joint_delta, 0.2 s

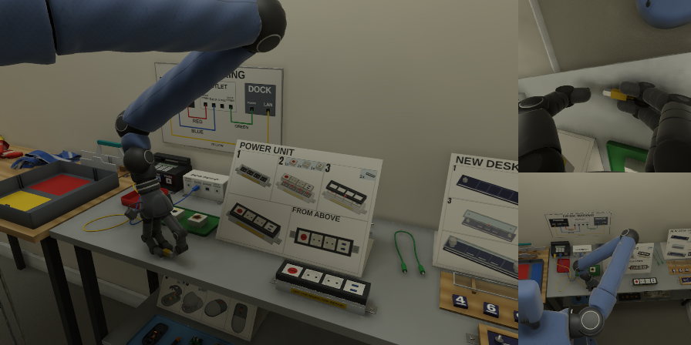R joints 92 31 -134 127 -76 -15 111, 461 -297 17, -11 -38 -92, 24 89 -39, 41, tips 0 -33 158, 15 31 160, -15 31 159. Torso joints 793. Base. Camera -197 -862 593, 84 39 -38, 42 -91 0

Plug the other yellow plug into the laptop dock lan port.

R507486479498511501508499t500499501i500500500m500501500 T502 B500500500
